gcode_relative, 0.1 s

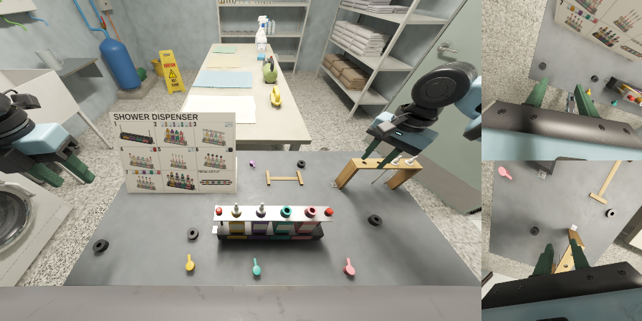R 489 -379 995, 0 1 -100, 80 60 0, 33. L 381 357 1055, 1 -1 -100, 15 -99 1, 52. Base. Head 0 48. Camera 183 0 1332, 67 0 -74, 0 -100 0

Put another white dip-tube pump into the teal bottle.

T1 G91 G1 X9.3 Y-25.0 Z-0.6 A-0.1 B-0.1 C-1.1 S32.7
